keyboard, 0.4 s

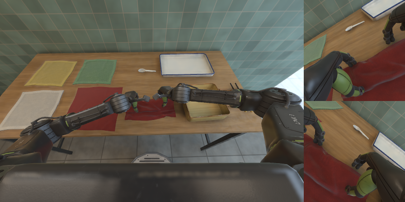R 59 558 363, -14 99 -2, -21 -1 98, 56, tips 15 11 124, 24 83 125, 7 83 125, -10 40 66, -22 39 60. L -90 559 335, 16 99 3, 12 1 -99, 66, tips 15 -6 125, 24 -87 125, 6 -87 126, -10 -40 66, -22 -39 60. Base. Head 0 57. Camera 586, 0 84 54, 100 0 0

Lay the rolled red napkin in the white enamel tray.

R> f8 L> d1 f9 s1 k1
